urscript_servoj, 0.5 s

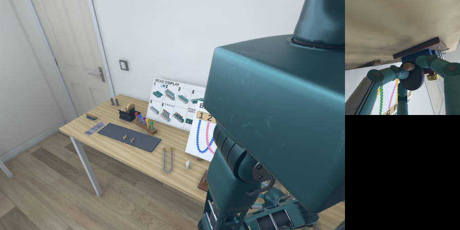R joints 99 -10 113 33 -88 -139, 218 -242 45, 83 21 -52, 20 75 63, 33, tips 0 3 146, 30 17 152, -32 18 152. Torso joints 740. Base. Camera -87 198 738, 79 -27 -56, -34 -94 -3
servoj([1.7266, -0.1676, 1.9760, 0.5786, -1.5280, -2.4290])
rq_move(198)
set_thumb([0.000, 0.003, 0.146])
set_index([0.030, 0.017, 0.152])
set_middle([-0.032, 0.018, 0.152])
set_torso([0.740])
set_base([0.000, 0.000, 0.0000])

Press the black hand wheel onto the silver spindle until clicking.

servoj([1.7199, -0.1618, 1.9619, 0.5778, -1.5202, -2.4275])
rq_move(224)
set_thumb([0.000, 0.006, 0.145])
set_index([0.008, 0.009, 0.144])
set_middle([-0.009, 0.010, 0.143])
set_base([0.000, 0.000, 0.0002])
